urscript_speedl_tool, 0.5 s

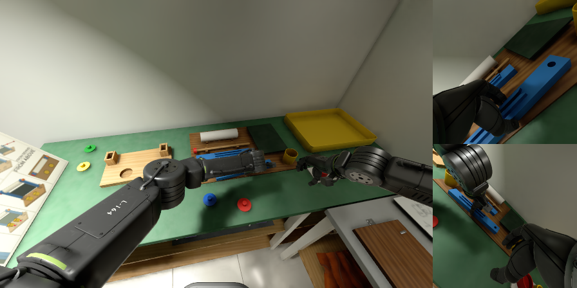R 303 470 314, 0 100 0, -26 0 97, 46, tips 12 10 105, 17 69 105, 4 69 105, -11 69 102, -23 71 92. L 120 596 435, 0 100 0, 18 0 -98, 30, tips 15 -16 105, 17 -60 106, 3 -59 105, -10 -58 102, -23 -57 92. Base. Head 0 45. Camera 624, 0 71 71, 100 0 0

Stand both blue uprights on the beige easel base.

speedl(in_tool([0.010, 0.012, 0.001, 0.00, 0.00, 0.00]), a=5) # right
rq_move(102) # right
set_thumb([0.000, 0.000, 0.000]) # right
set_index([0.000, 0.000, 0.000]) # right
set_middle([0.000, 0.000, 0.000]) # right
set_ring([0.000, 0.000, 0.000]) # right
set_little([0.000, 0.000, 0.000]) # right
speedl(in_tool([-0.086, 0.001, -0.161, -0.04, 0.35, 0.04]), a=5) # left
rq_move(207) # left
set_thumb([0.000, 0.000, 0.000]) # left
set_index([0.000, 0.000, 0.000]) # left
set_middle([0.000, 0.000, 0.000]) # left
set_ring([0.000, 0.000, 0.000]) # left
set_little([0.000, 0.000, 0.000]) # left
set_base([0.000, 0.000, 0.000])
set_head([0.00, 0.00])
